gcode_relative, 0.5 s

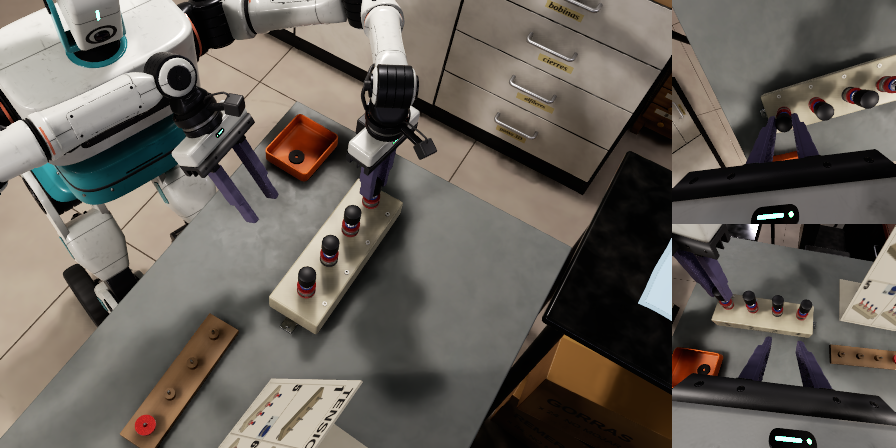R 439 66 156, 54 18 -82, 32 -95 0, 46. L 503 267 108, 0 0 -100, 17 -98 0, 28. Base. Camera 957 -275 1135, -36 36 -86, 63 77 6

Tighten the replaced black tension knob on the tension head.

T2 G91 G1 X0.0 Y0.0 Z0.0 A0.0 B0.0 C-19.8 S43.4
